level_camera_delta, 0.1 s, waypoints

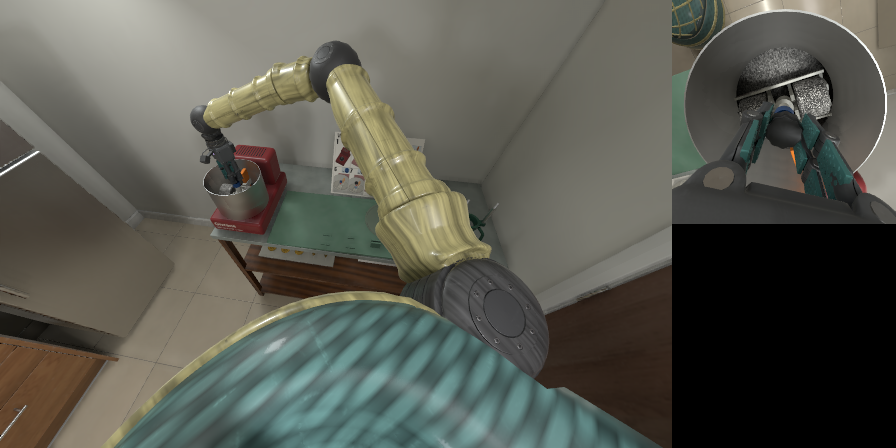R -421 598 715, 1 100 1, -73 0 68, 38. Base. Head -39 52. Camera 840, 0 79 61, 100 0 0

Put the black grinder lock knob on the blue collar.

R496502498500552502491 B500500500 E503499
